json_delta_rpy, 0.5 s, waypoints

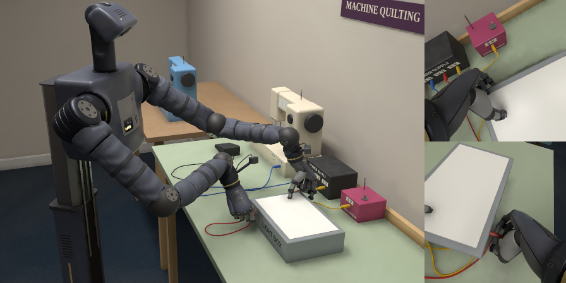R 503 109 29, 19 47 -86, 48 -81 -34, 0, tips 16 36 106, 19 56 108, 6 45 63, -10 44 56, -22 42 51. L 661 211 73, -17 -40 -90, -77 -51 37, 44, tips 15 -3 124, 14 -81 125, 6 -43 74, -10 -40 66, -21 -39 60. Base. Camera 788 -1372 894, -26 90 -36, 96 27 -1

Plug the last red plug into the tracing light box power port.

{"right": {"position": {"x": 4.4, "y": 4.8, "z": 2.0}, "rotation": {"roll": 0.1, "pitch": -0.1, "yaw": 0.0}, "thumb": {"thumb_x": 4.0, "thumb_y": 24.0, "thumb_z": -16.0}, "index": {"index_x": 6.0, "index_y": -22.1, "index_z": -16.9}, "middle": {"middle_x": 0.0, "middle_y": -0.6, "middle_z": 0.3}, "ring": {"ring_x": -0.1, "ring_y": 0.1, "ring_z": 0.0}, "little": {"little_x": 0.7, "little_y": -0.1, "little_z": -0.7}}, "left": {"position": {"x": -1.6, "y": -2.1, "z": 2.2}, "rotation": {"roll": -0.2, "pitch": -0.3, "yaw": -0.2}, "grip": 0.31, "thumb": {"thumb_x": -0.1, "thumb_y": -2.0, "thumb_z": -1.0}, "index": {"index_x": 0.9, "index_y": 4.8, "index_z": -0.6}, "middle": {"middle_x": 0.0, "middle_y": -0.3, "middle_z": -0.8}, "ring": {"ring_x": 0.0, "ring_y": 0.1, "ring_z": -0.4}, "little": {"little_x": 0.2, "little_y": 0.0, "little_z": 0.1}}, "base": {"forward": -0.1, "left": 0.0, "turn_left": 0.0}}
